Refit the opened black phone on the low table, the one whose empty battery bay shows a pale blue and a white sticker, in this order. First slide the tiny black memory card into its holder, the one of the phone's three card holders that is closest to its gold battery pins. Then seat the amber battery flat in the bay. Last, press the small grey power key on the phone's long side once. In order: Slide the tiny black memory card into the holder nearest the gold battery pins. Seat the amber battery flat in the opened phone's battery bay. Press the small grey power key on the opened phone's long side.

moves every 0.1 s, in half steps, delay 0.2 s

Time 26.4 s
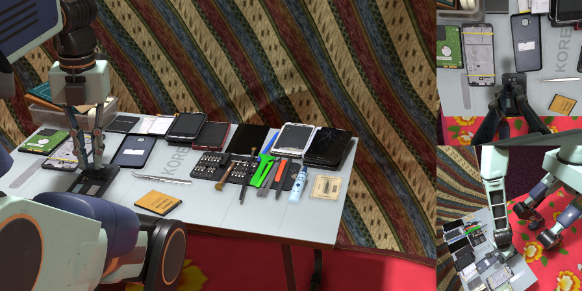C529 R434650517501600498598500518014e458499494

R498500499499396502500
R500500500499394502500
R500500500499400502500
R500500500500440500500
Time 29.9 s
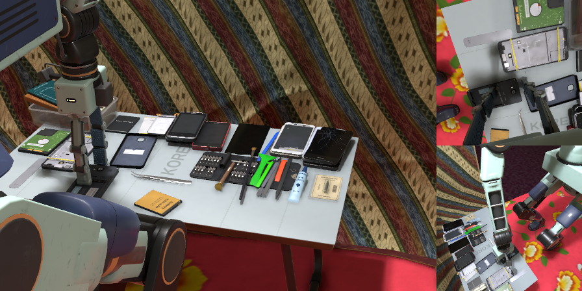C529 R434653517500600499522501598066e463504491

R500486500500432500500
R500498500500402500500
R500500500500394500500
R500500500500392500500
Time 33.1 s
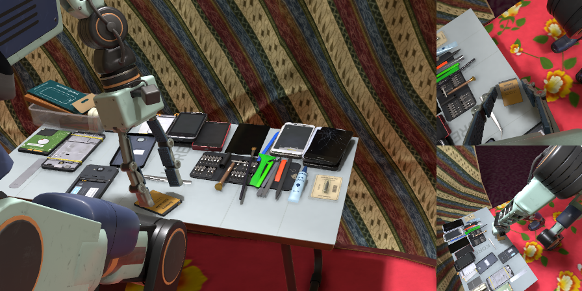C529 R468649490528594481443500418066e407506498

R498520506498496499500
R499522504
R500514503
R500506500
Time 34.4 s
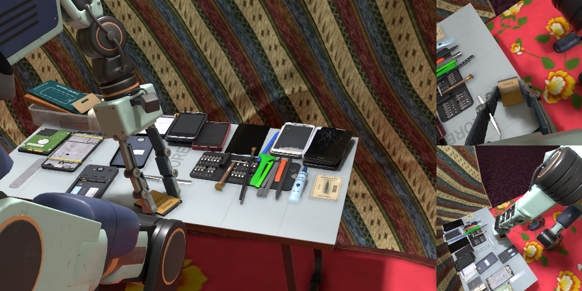C529 R468653490529594480444500417053e405511497

R497494500500496500495
R494484500500490500500
R489478504500482500500
R482478505501472498500
R479482509501466498500
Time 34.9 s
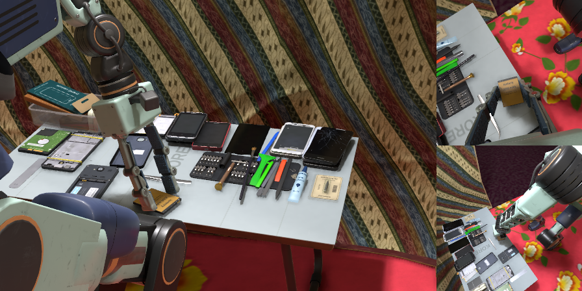C529 R467650491530594483451500413053e406506498

R481488507501464498500
R479490506498464499500
R478492507498464499500
R477492509501464498500e534478503
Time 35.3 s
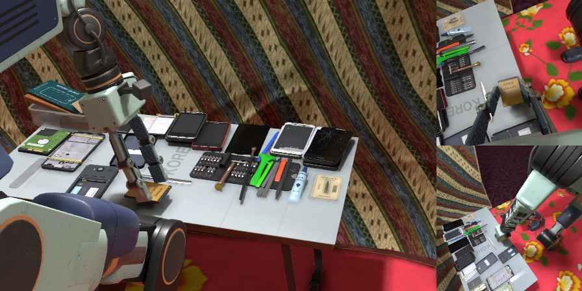C529 R462647492535593492475501403053e411498499

R479494509503464500500e537484503
R478494510501462498500e523490501
R477496509500462500500
R478496507500464500500
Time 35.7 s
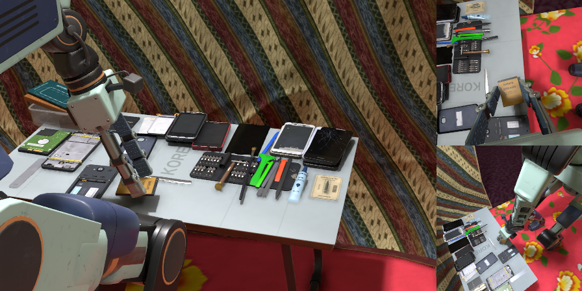C529 R458646494536593501500502400053e417494499

R478498507501464498500
R478498507501464498500
R478498507501462498500
R478498507501462498500e497504500
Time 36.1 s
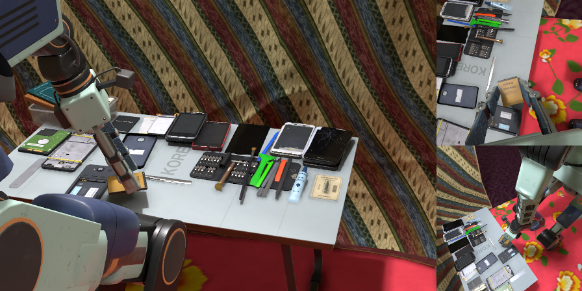C529 R453645496536593512527502404053e417494499

R476500506501464498500e494504500
R478500507500464497500e490506499
R478500507500464497500
R478500507501462498500
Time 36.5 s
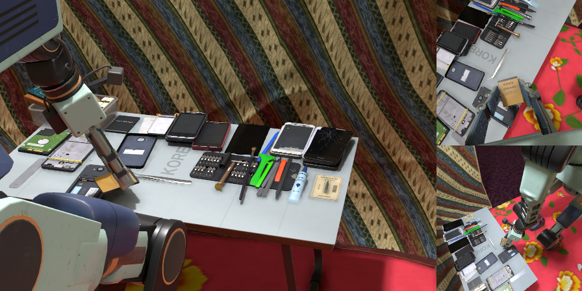C529 R448645497532592522553502415053e415495499

R478502507501462498500
R478502507501464498500
R478502507501464498500
R478502507501464498500e493510499
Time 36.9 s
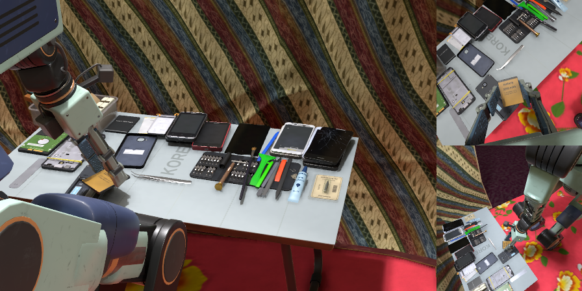C529 R443645499525592532577501436053e412497499

R478504507501462498500e490512499
R478506507501462498500e467516495
R478508507501464498500e461520493
R479510506501468498500e467522492
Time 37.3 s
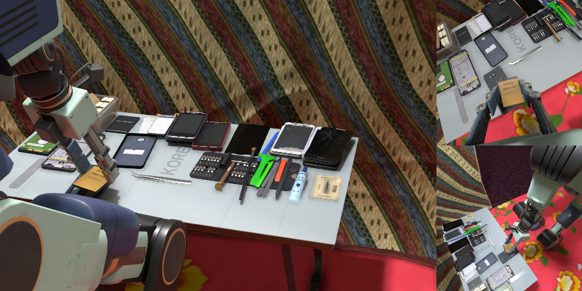C529 R438645501517591538590501457053e408500498

R485510502500476500500e478518494
R490510502500486500500e483514496
hold
hold
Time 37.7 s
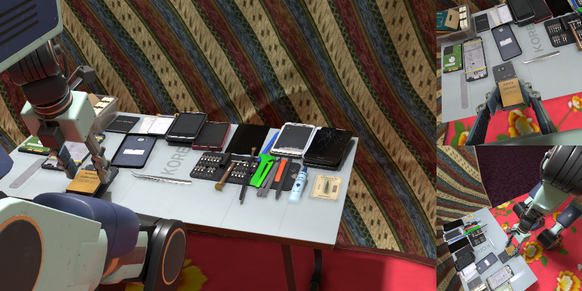C529 R434648502509591541597500477053e402504497

hold
R498506499498498499500
R498512499
R498512499
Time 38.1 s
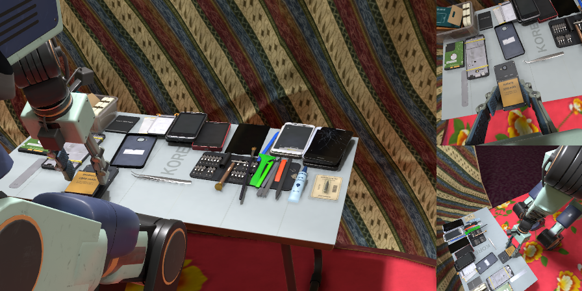C529 R434649502509591540598500478053e402504497

R498510499
R500506497498500499500
R498504496497500500500
R500500497
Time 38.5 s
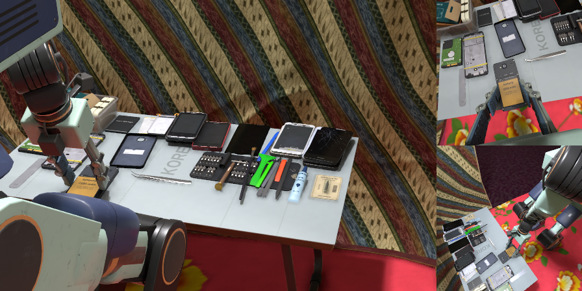C529 R434651501509591540598499479053e401506496

hold
hold
R500500500
R500500500500500500510
R500500500500500500505
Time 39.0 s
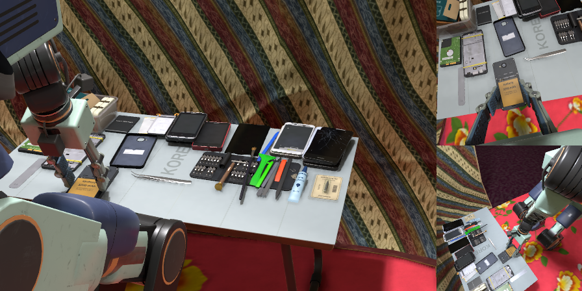C529 R434651501509592539598499479053e402506497

hold
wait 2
R500494506
R502488510
R502490507
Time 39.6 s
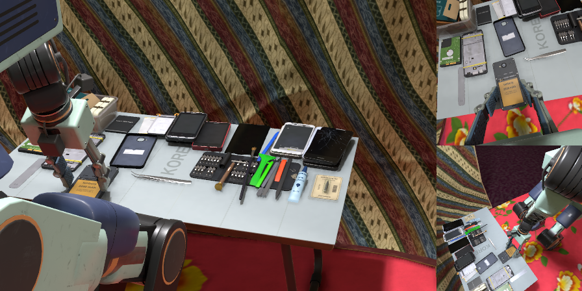C529 R434650501509592539598500479058e402506497

R502496504
hold
hold
R501502514514500496464
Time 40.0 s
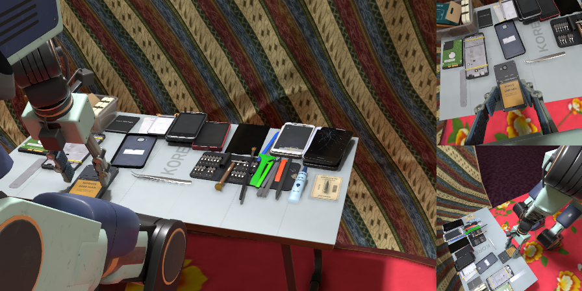C529 R434649502509592539598499479058e402504497

R505504525527500494500
R504506520521500494500
R502506510
R500506503
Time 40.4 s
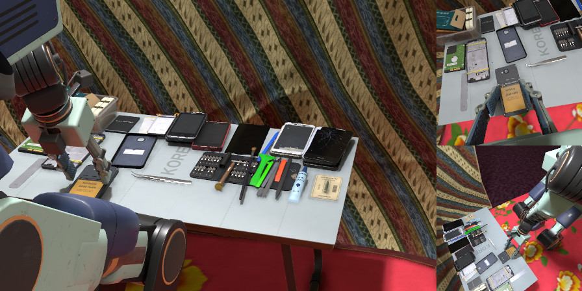C529 R435650506511586549598499479045e398511495

R500506500
R500506497e509504502
R498508496e507508501
R498508493
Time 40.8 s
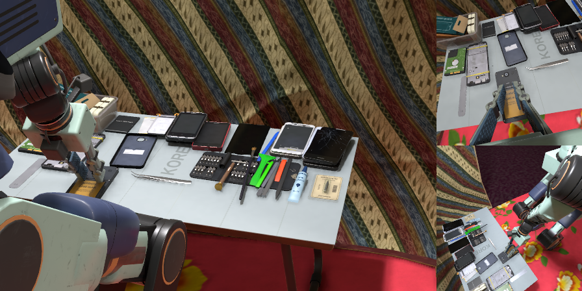C529 R435651506512585551598499479022e398512495

R498508493
hold
R500502497
R501496498
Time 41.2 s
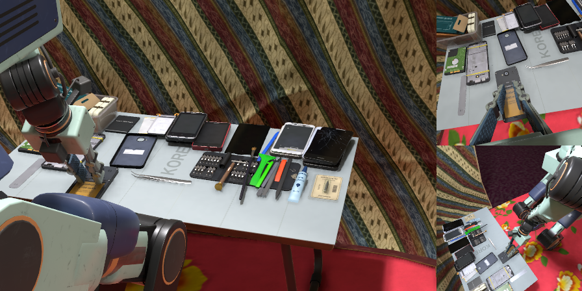C529 R435651506512585551598499479022e398512495

R500490500
hold
hold
hold
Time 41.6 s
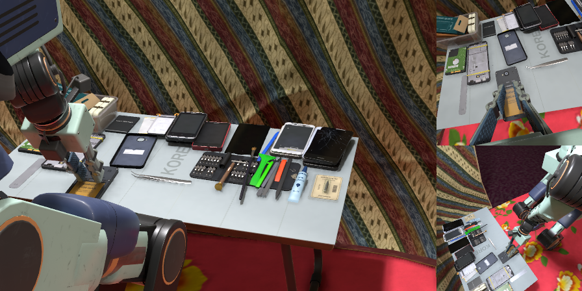C529 R435650505512585551598499479022e398511495

R503496505504500498540
R505494512510500498540
R505494518513500498540
R504498522514500496539
